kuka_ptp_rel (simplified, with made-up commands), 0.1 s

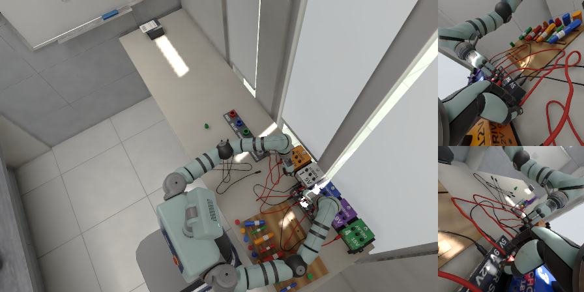R joints 85 41 -39 62 130 -104 -23, 633 -116 98, 0 1 -100, -1 100 1, 20, tips 13 23 104, 18 55 105, 3 56 105. L joints 89 31 -40 54 125 -102 -22, 639 47 97, -1 0 -100, 3 100 0, 2, tips 20 -34 103, 19 -47 105, 3 -50 105. Torso joints 141. Base. Camera 186 -268 1509, 15 40 -90, 86 -50 -8

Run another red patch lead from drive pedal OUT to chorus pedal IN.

R: PTP_REL {A1 0.09, A2 -0.19, A3 -0.02, A4 -0.50, A5 0.00, A6 -0.07, A7 -0.24}
R: GRIP(20.1)
L: PTP_REL {A1 0.39, A2 -0.47, A3 0.08, A4 -1.57, A5 0.01, A6 -0.19, A7 -0.85}
L: GRIP(0.0)
